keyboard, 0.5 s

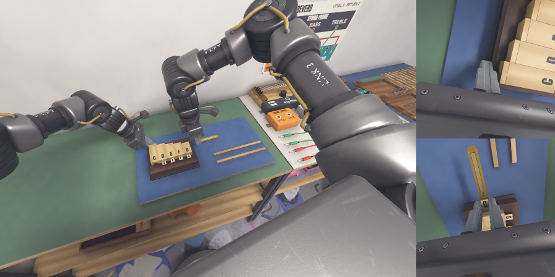R -43 502 428, 13 99 5, 34 1 -94, 14. L -235 556 443, 45 88 15, 32 0 -95, 0. Base. Camera 603, 0 76 65, 100 0 0

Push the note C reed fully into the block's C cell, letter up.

R> a58 s86 q47 x14
